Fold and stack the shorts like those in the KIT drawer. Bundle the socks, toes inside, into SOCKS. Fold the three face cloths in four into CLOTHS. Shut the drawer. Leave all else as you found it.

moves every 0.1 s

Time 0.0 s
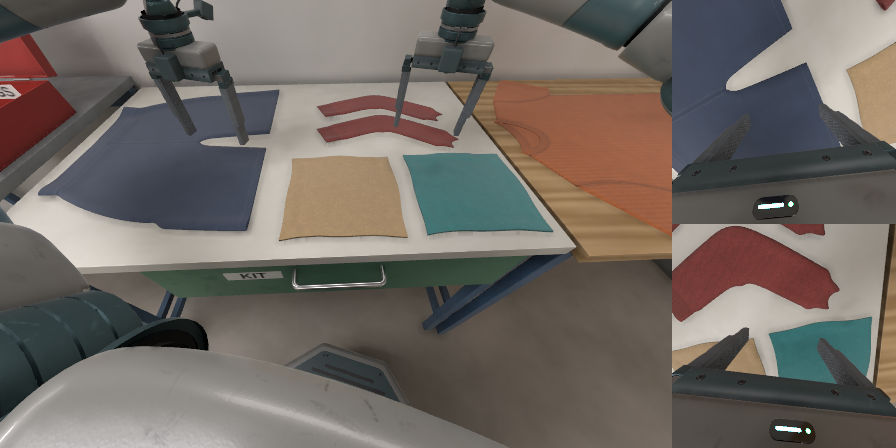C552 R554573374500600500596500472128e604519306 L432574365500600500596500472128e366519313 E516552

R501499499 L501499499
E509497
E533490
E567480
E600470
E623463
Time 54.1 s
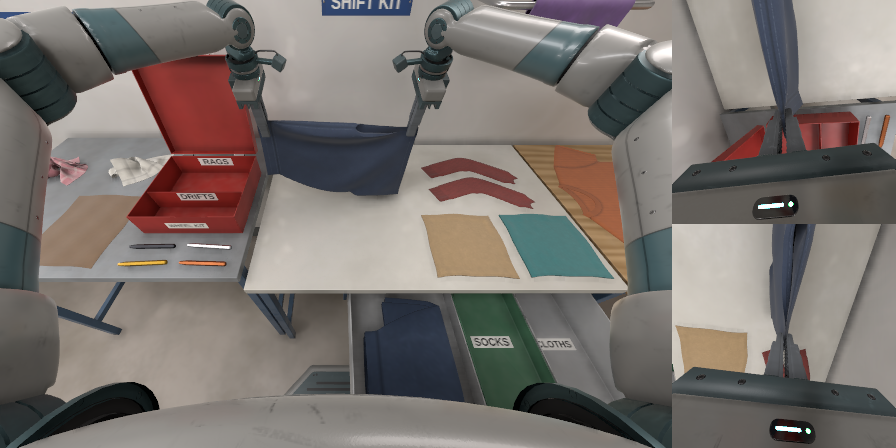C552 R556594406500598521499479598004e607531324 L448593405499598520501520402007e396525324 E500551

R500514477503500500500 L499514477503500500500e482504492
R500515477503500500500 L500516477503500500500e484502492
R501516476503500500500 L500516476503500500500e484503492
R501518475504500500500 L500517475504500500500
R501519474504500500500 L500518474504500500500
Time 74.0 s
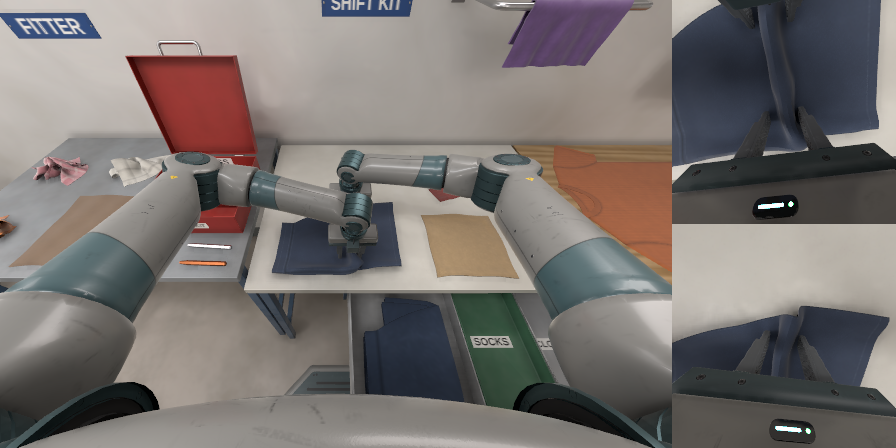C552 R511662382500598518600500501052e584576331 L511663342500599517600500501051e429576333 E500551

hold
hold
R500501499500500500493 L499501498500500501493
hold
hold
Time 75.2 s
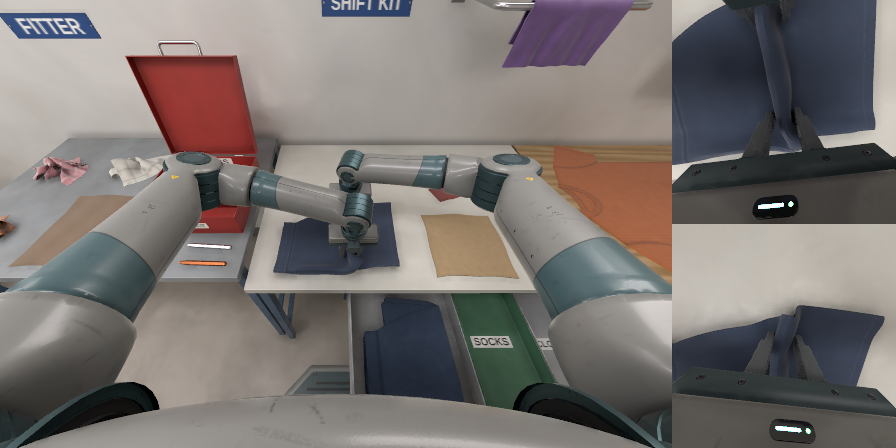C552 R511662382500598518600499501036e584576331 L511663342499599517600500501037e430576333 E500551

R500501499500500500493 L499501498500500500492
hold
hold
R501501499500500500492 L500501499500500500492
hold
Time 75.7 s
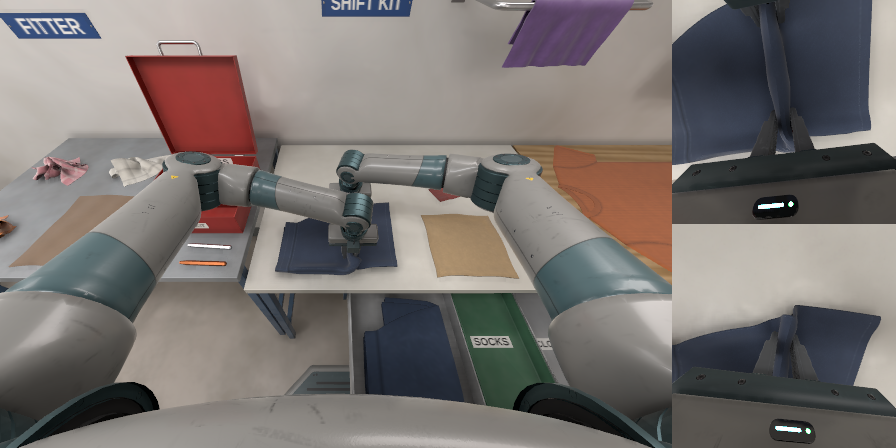C552 R511662382500598518600500501023e584576331 L511663342500599517600500501022e429576333 E500551

hold
hold
R500502499500500500490 L499501499500500500492
R500502499500500500490
R500502499
hold
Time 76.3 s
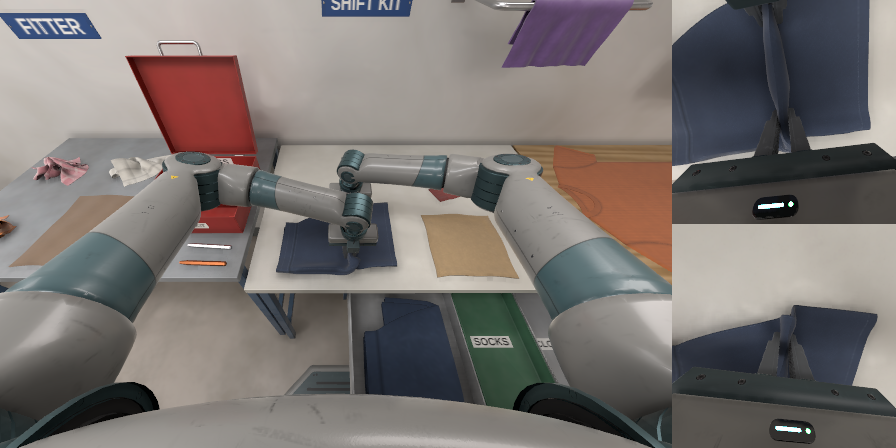C552 R511662382500598518600500501015e584576331 L511663342500599517600500501015e429576333 E500551

R500502499500500500492 L499501498500500500493
hold
hold
hold
R501502499500501499495 L500501498500500500495
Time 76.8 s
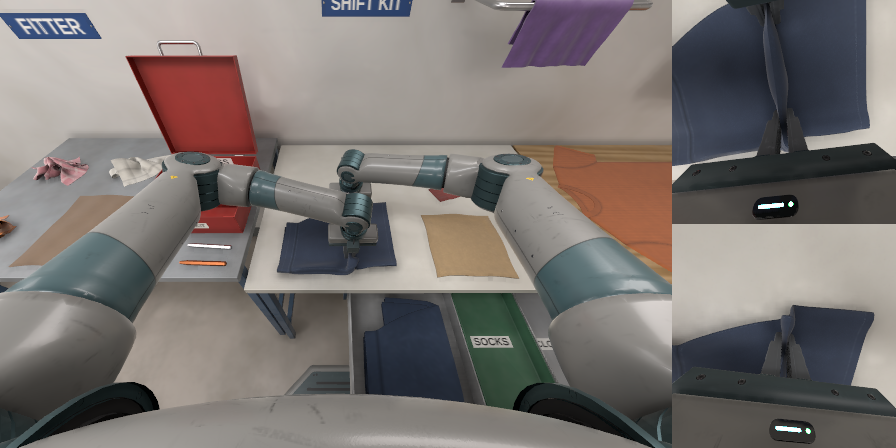C552 R511662382500598518600500502008e584576331 L511662342500598517600500501008e429576333 E500551

R501502499500501499495
hold
R501502499500500500500
hold
hold
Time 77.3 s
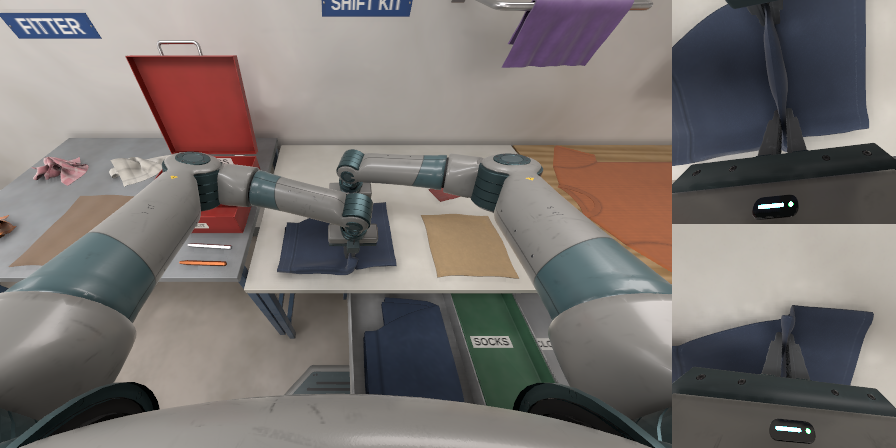C552 R511662382500598518600500501008e584576331 L511662342500598517600500501008e429576333 E500551

hold
R501497499 L499496498
R501492499e500492502 L499491498
R500486499e499490503 L500485499
R500481499 L500481499
R500477499 L500477498
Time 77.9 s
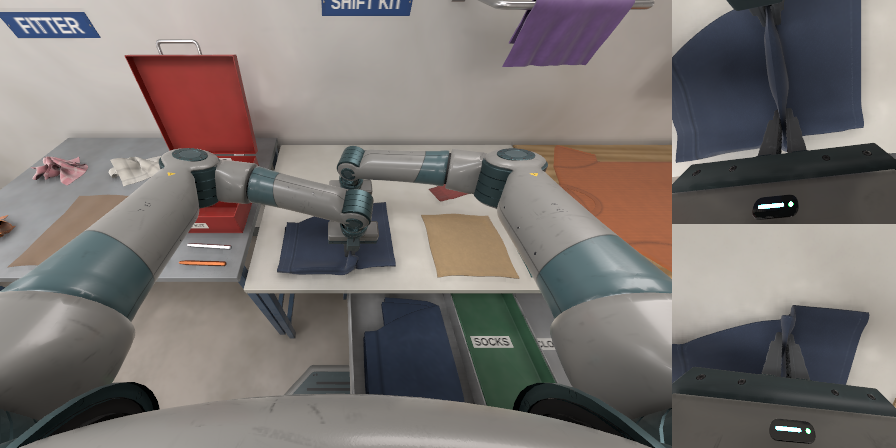C552 R511659382500598518600500501008e585573331 L511659341500598517600500501008e429574333 E500551

R500475499 L500476498e500482504
R499473499 L500473499e500481504
R499471499 L500471499
R500469499 L500469499
R500466499 L500467498
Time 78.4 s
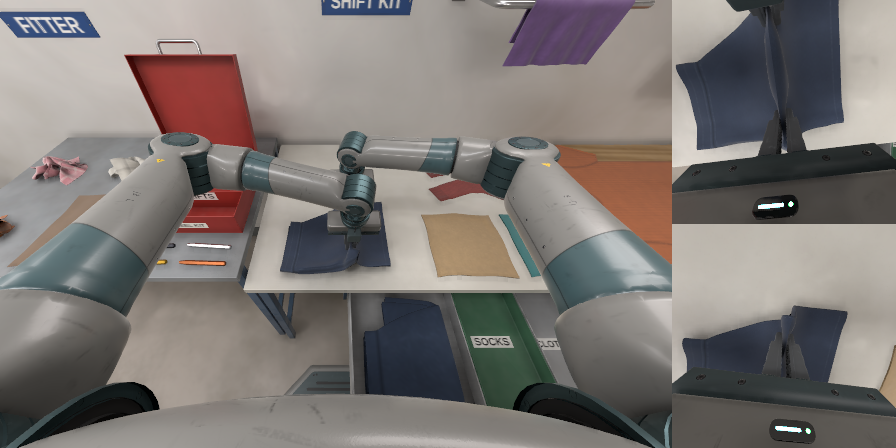C552 R511648382500598518600500501008e586567332 L511648341500598517600500501008e428567335 E500551

R499464499 L500464498
R499462499e499479503 L500461499
R500459499e499476503 L500459499
R500457499e501474502 L500457499
R500455499 L500456498
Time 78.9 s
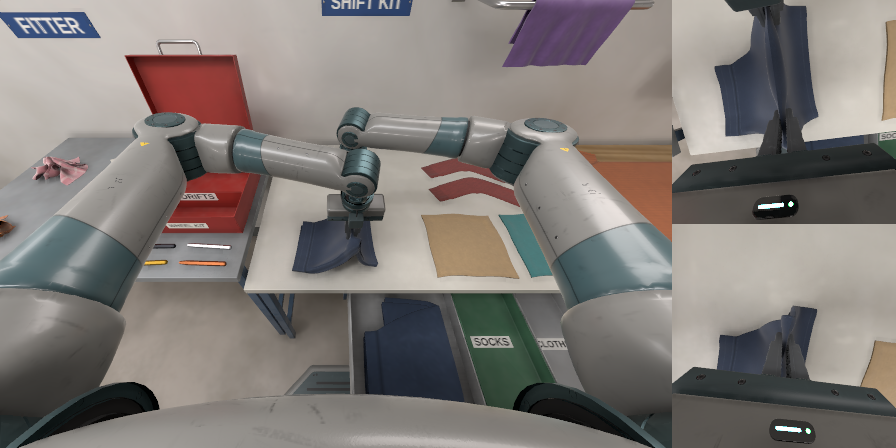C552 R511633382500598518600500501008e587558333 L511633341500598517600500501008e428558336 E500551

R500453499 L500453499
R500450499 L500450499
R499448499 L500448499
R499446498 L500446498e501466499
R499446498 L500447498e501464498
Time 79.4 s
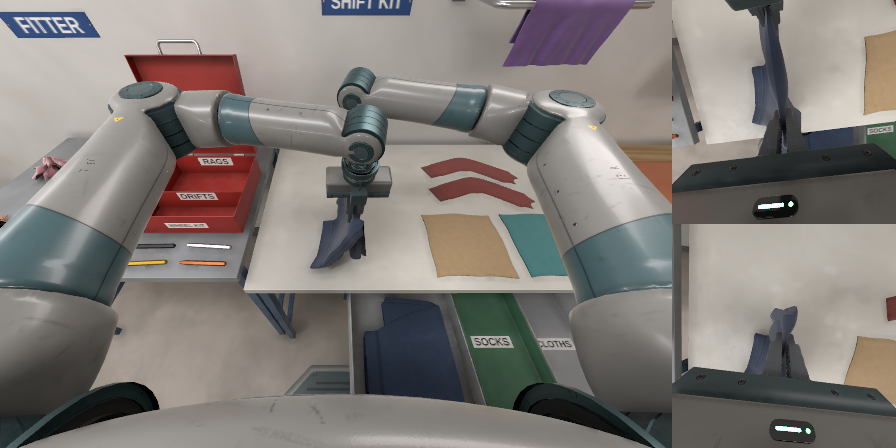C552 R511614382500598518600500501008e588548333 L511614341500598517600500501008e427545336 E500551

R499460498 L500460498e501472498
Le500487499
R500491499
hold
hold
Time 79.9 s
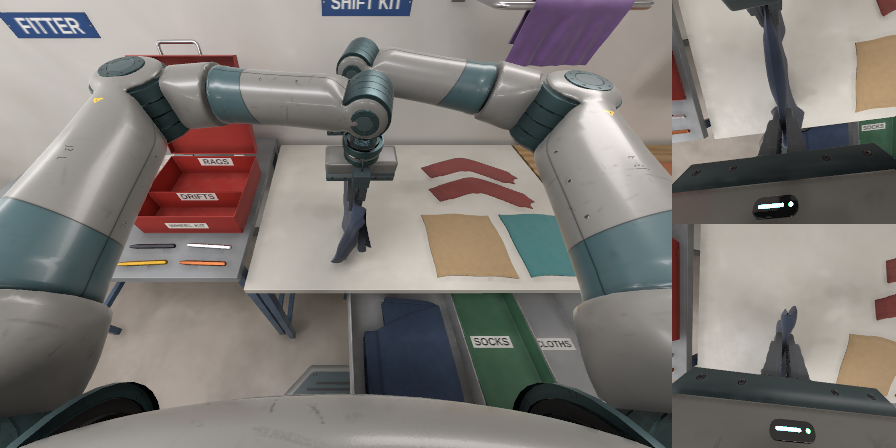C552 R511604382500598517600500501008e587542333 L512604341500599517600500501008e427539335 E500551

hold
L499498498
hold
L499497498
L499498498
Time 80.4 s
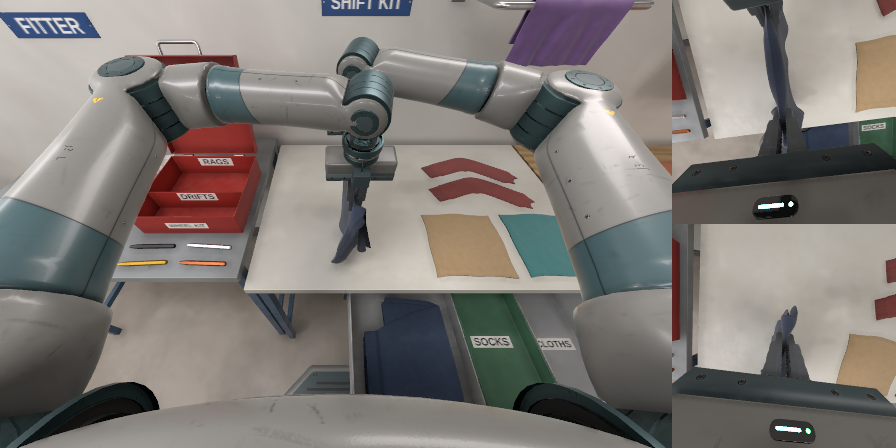C552 R511604382500598517600500501008e587542333 L511604341500599517600500501008e427539335 E500551

hold
hold
R499498498
hold
hold
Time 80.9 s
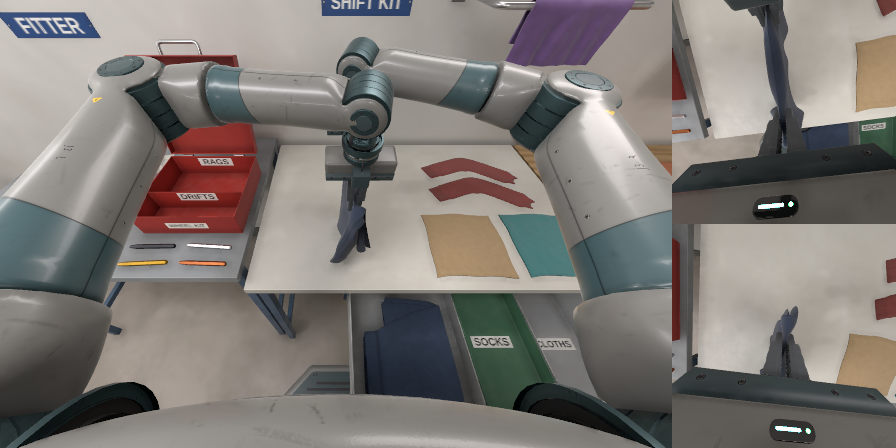C552 R511604382500598517600500501008e587542333 L511604341500599517600500501008e427539335 E500551

hold
hold
hold
hold
hold
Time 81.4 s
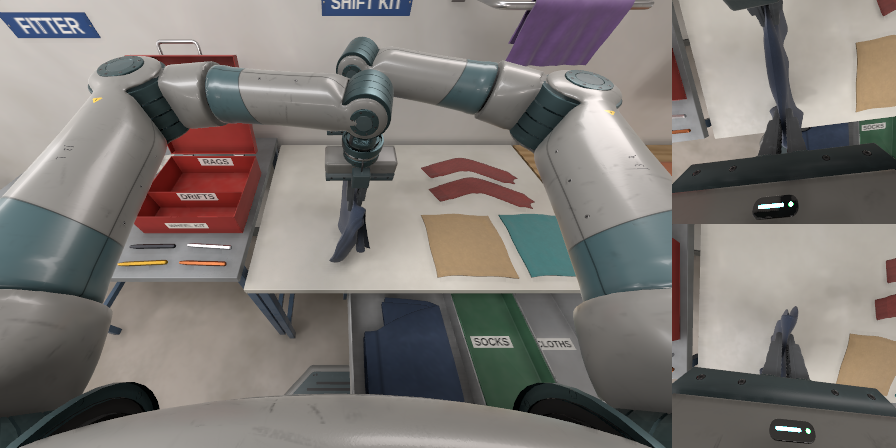C552 R511604382500598517600500501008e587542333 L511604341500599517600500501008e427539335 E500551

hold
hold
hold
B498499500
B493496500
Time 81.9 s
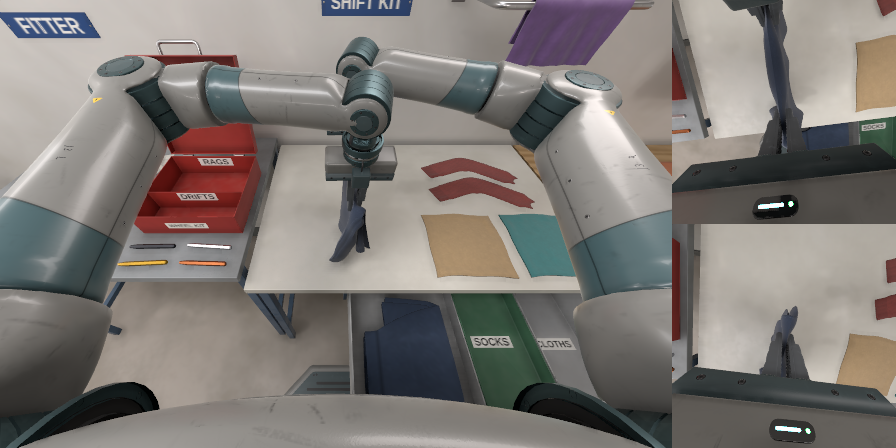C552 R511604382500598517600500501008e588542333 L511604341500599517600500501008e427539335 E500551

B484491500
B474486500
B465482501
B457478501
R501498498 B451474500
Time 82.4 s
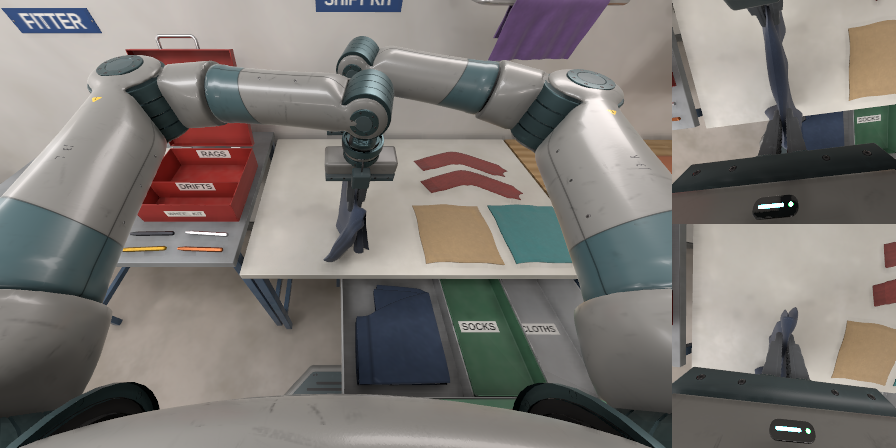C552 R511604381500598517600499501008e588542332 L511604340500599517600500501008e428538335 E500551

B446472500
B442470501
B440468501
B439467501
B439468500
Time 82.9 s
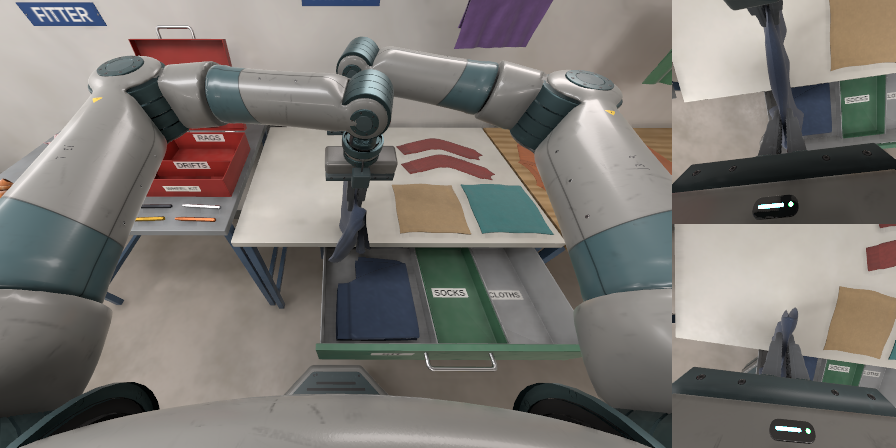C552 R511604381500598517600500501008e588542333 L511604341500599517600500501008e427539335 E500551

B440469500
B443471501
B448473501
B455476500
B462480500
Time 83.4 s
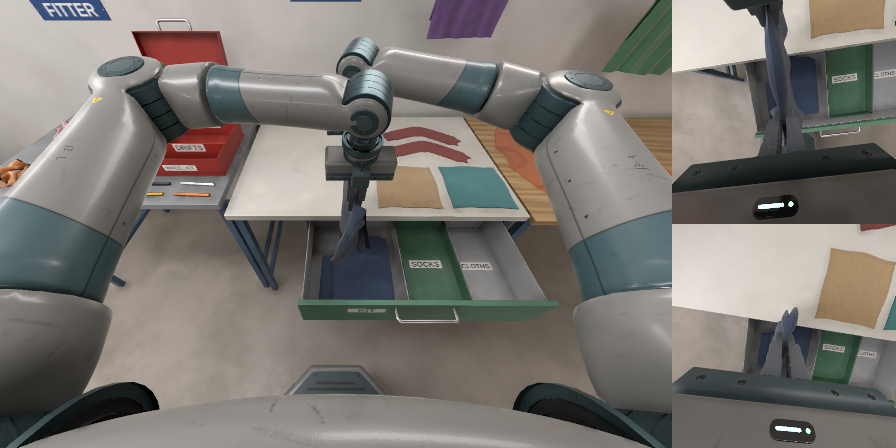C551 R511604382500598518600500501008e587542334 L511604342500598517600500501008e427539336 E500551

B470485500
B479489500
B489494500
hold
hold
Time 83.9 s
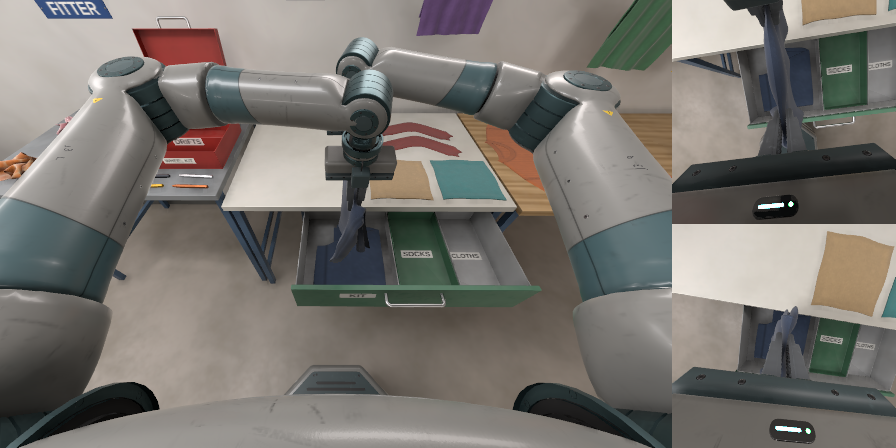C551 R511604382500598518600500501008e587542334 L511604342500598517600500501008e427539336 E500551

hold
hold
hold
hold
hold
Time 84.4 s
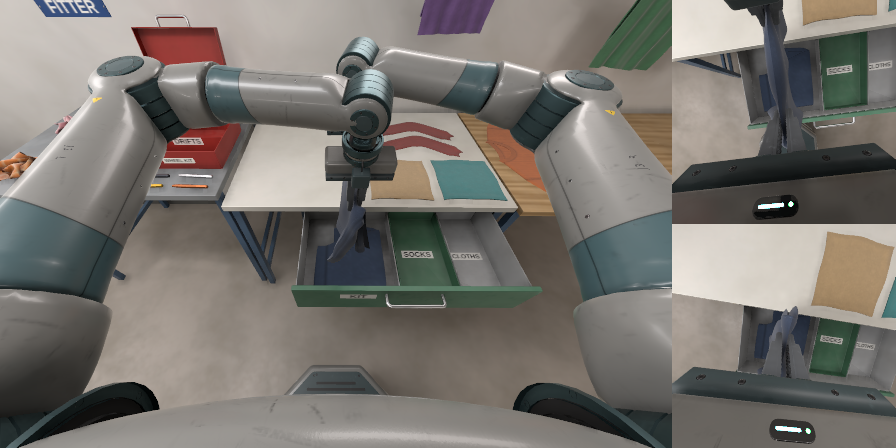C552 R511604382500598518600500501008e587542333 L511604341500598517600500501008e427539336 E500551

hold
hold
hold
R500498498
hold
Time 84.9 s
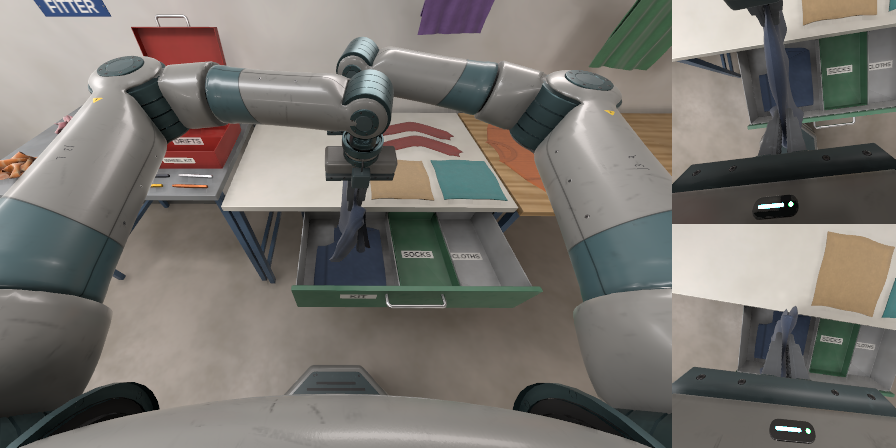C552 R511604382500598517600500501008e587542333 L511604341500599517600500501008e427539335 E500551

hold
hold
hold
R490502498500500502500 L490502497500500502500
R480505496500500505500 L481505496500500505500
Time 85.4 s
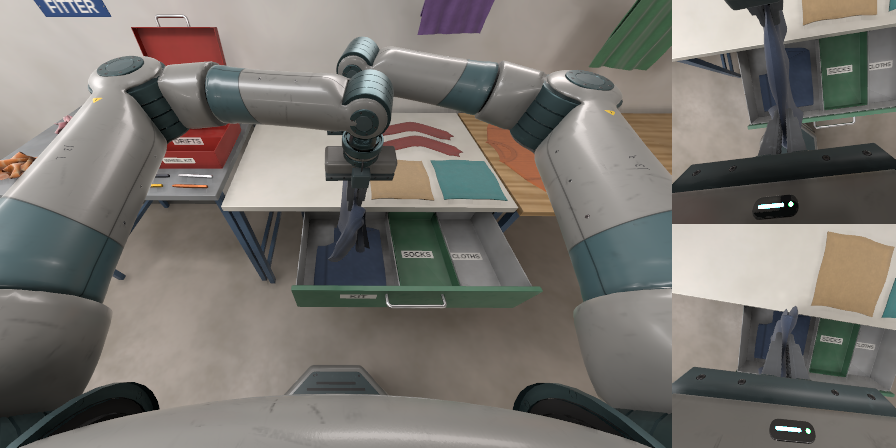C552 R511604382500598517600500501008e587542333 L511604341499599517600500501008e427539335 E500551

R472508495500500507500 L472507495500500507500
R470508495500500508500 L469508495500500507500
R469508495501500508500 L469508495500500507500
R469508495500500508500 L469508494500500507500
R469508494500500508500 L469508494500500508500
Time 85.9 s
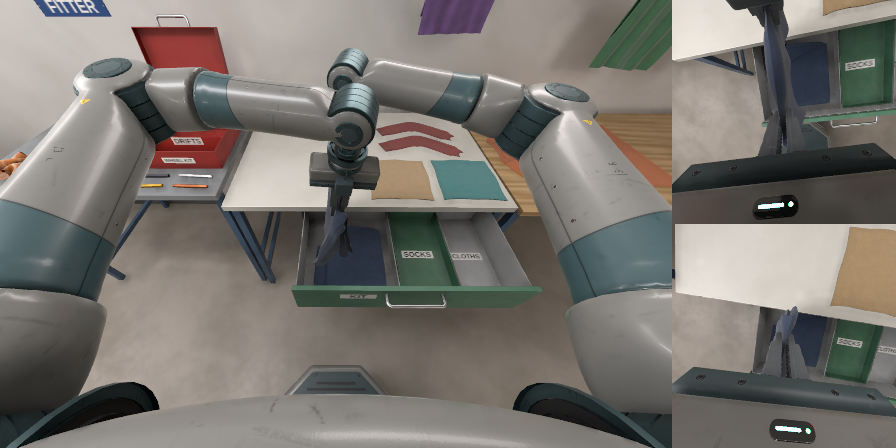C552 R499608380490598517600510501008e584547334 L499608340490598517600510501008e422539334 E500551

R469508495500500508500 L470508494500500508500
R469508495500500508500 L470508494500500508500
R471508495500500508500e489512502 L471508495500500507500
R479505496 L479505496500500505500
L488502497
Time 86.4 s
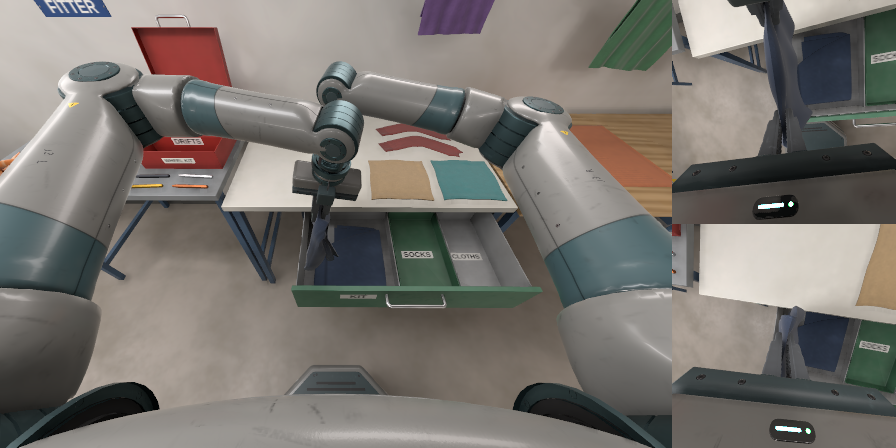C552 R488611379481597517598519501008e579552335 L489611338482597517598518501008e417540334 E500551

hold
hold
R500499499
hold
hold
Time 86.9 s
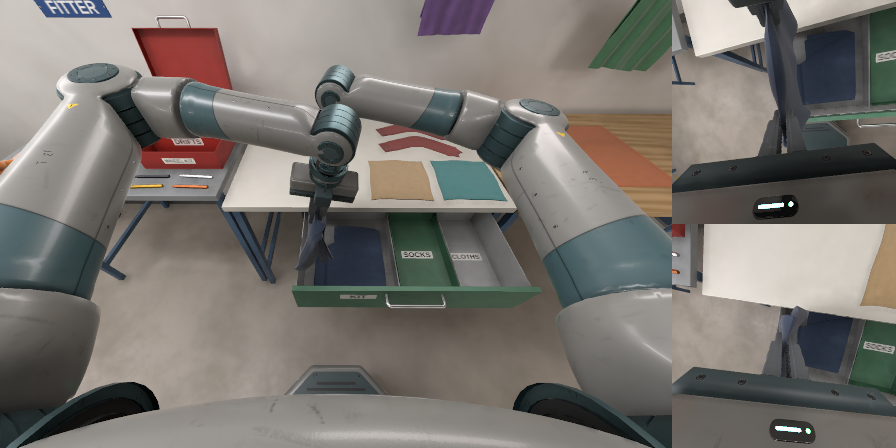C552 R487612378479596517598521501008e579553335 L487612338480596517598520501008e416540333 E500551

hold
hold
R500501499e499503500 L501501498e501502500
R500506499e500509501 L500506499e501507500
R500514499e499517500 L500514499e501516500
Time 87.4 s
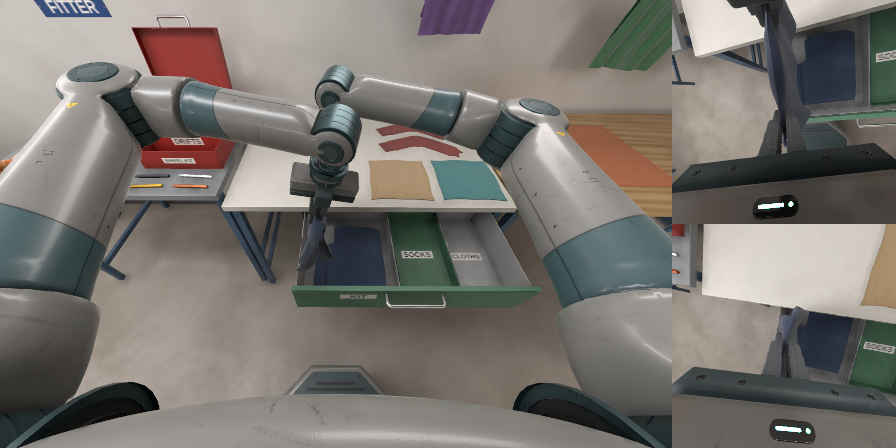C552 R486612378480596517598521501008e579553335 L487612338480596517598520501008e417540334 E500551

R500522499e499523500 L500522499e501523500
R500529499e499530500 L500530499e501529500
R500531499e499532500 L500532498e501531500
R500531499e499533500 L500531498e501532500
R500528499e499531500 L500528498e501531500
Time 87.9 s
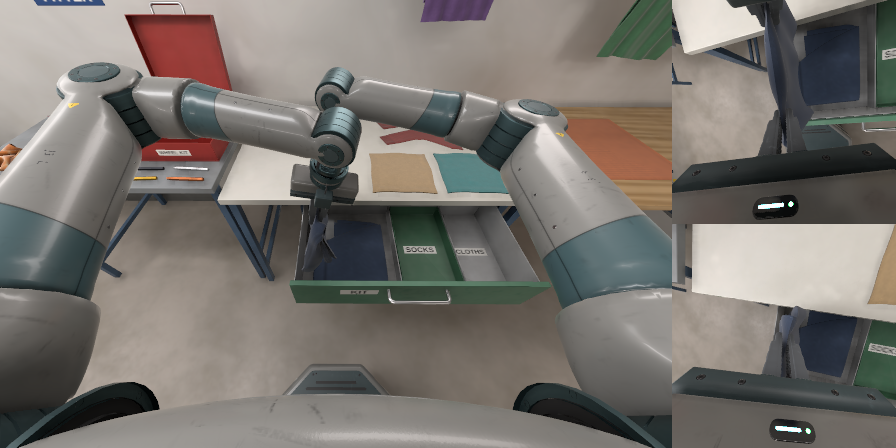C552 R486613378480596517598520501008e579553335 L487613338480596517598520501008e417540334 E500551

R500527499e499530500 L500527499e501530500
R500526499e499529500 L500526499e501529500
R500526499e499529500 L500526499e501529500
R500525499e499529500 L500525498e501528500
R500524499e499528500 L500524498e501527500
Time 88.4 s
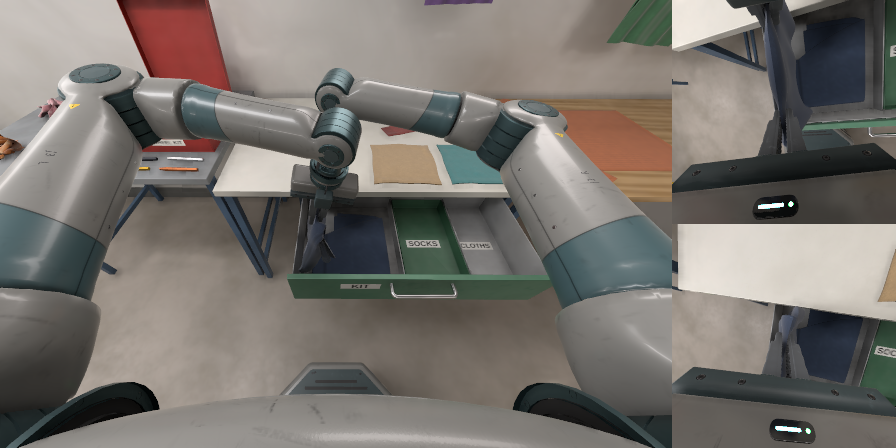C552 R486614378480596517598521501008e579553335 L487614338480596517598520501008e417540334 E500551

R500523499e499527500 L500523498e501526500
R500522499e499525500 L500522499e501525500
R500522499e499524500 L500521499e501524500
R500519499e499522500 L500519499e500523500
R501514499e499519500 L500514499e500518499
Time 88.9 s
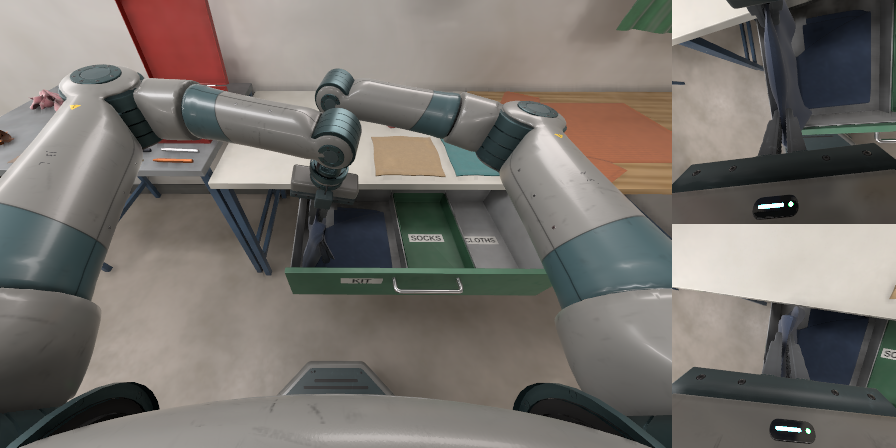C552 R486614378480596517598521501008e579554335 L487614338480596517598520501008e417541334 E500551

Le501512500
hold
R500499499
hold
hold
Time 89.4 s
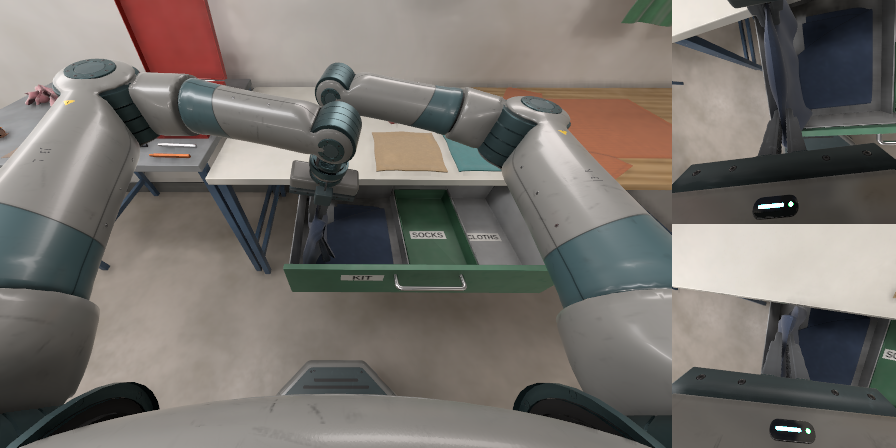C552 R487611379480596517598521501008e579552335 L487611338480596517598520501008e417539334 E500551

hold
L500500498500500501500
hold
hold
hold
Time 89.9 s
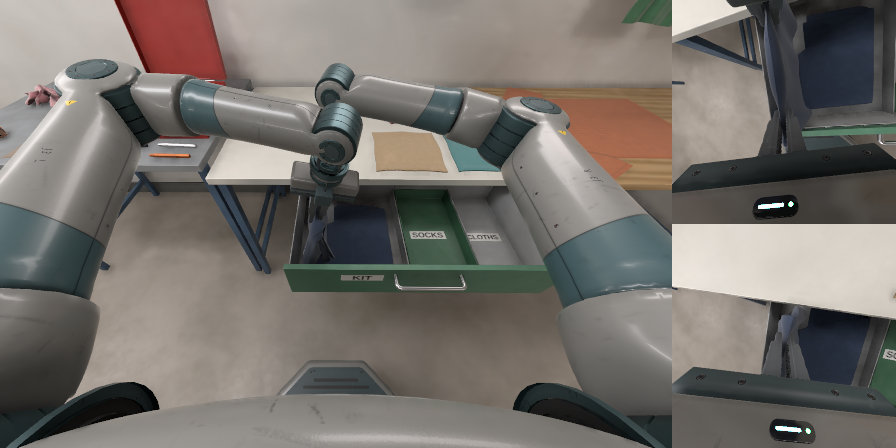C552 R487612378480596517598521501008e579552335 L487612338479596517598521501008e417539334 E500551

hold
hold
hold
R499507499501501504500 L500507499500500503500
R499516500501501507500 L499515500500500506500
